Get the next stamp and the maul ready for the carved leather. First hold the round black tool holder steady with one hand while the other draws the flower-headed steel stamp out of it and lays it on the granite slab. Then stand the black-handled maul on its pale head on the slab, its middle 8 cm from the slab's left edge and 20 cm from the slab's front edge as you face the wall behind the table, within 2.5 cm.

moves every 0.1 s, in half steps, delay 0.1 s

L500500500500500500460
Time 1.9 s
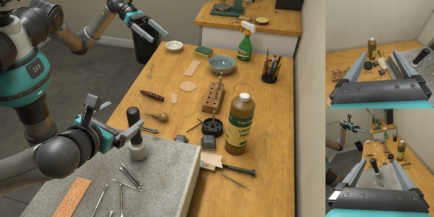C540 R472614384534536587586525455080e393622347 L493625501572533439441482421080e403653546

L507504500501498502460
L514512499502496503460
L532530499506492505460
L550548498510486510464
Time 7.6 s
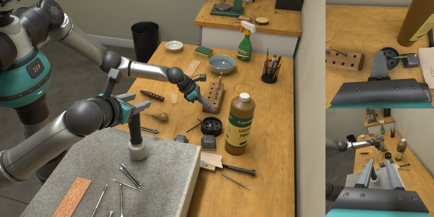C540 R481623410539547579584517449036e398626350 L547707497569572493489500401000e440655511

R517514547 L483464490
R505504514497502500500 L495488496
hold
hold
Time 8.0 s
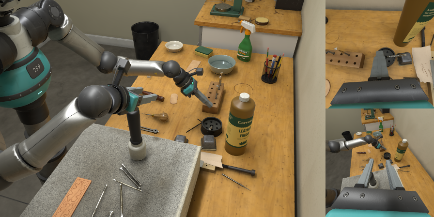C540 R484626418541550576583513446036e403627354 L545700495569572492488500401000e437657514

hold
R500500500 L500506503500500500526
L502512506500498500500
L503524510
L504534512500498500500
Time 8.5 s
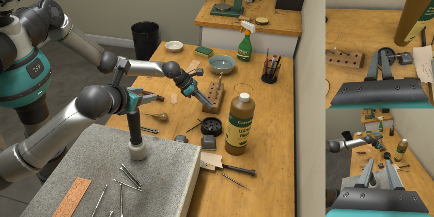C540 R484626418541550576583513446036e403627354 L545702496569572492488500401013e437657514

L508546514500496500500
L511552515
L511552509
L512548503500498500500
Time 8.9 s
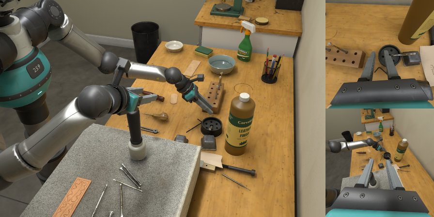C540 R484626418541550576583513446036e403627354 L547712499569572493491500400026e440656511

L510538500
L507530500
L503520500
L500510500
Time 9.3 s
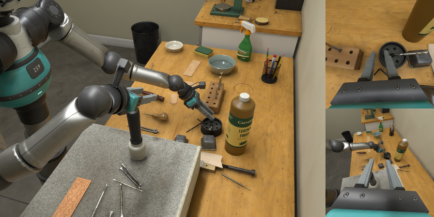C540 R484626418541550576583513446036e403627354 L548720499569572494491500400026e443654507

hold
hold
L500500500500500500474
hold
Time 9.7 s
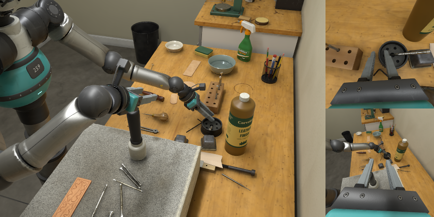C540 R484626418541550576583513446036e403627354 L549721499569572494491500400026e444654507

hold
hold
hold
hold
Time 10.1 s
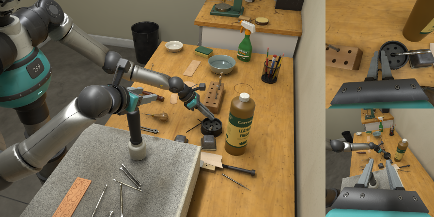C540 R484626418541550576583513446036e403627354 L549721499569572494491500400007e444654507

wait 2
R503502508 L500496500
R507506520497502500500 L500490500
R512512538494506499500 L501480502
R517516554493508497500 L503472500
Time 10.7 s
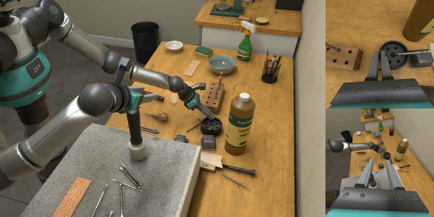C540 R485627421542551575583513445036e404627354 L548720499569572494491500400007e443654507

R522524568490508497500 L500460500
R526528580488510497500 L496450498499502498500
R529528588488510497500 L490440497499506498500
R529526588488510497500 L486434495500508500500
